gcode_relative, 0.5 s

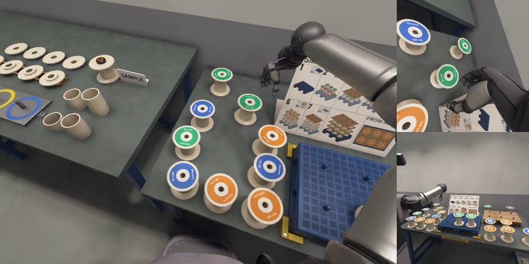R 606 -201 218, -21 -11 -97, 93 29 -23, 51, tips 13 7 104, 18 71 105, 4 71 105, -11 72 102. Base. Camera 123 3 635, 57 4 -82, 7 -100 0

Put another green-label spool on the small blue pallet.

G91 G1 X67.4 Y30.5 Z-64.1 A3.4 B-5.1 C-2.4 S50.8
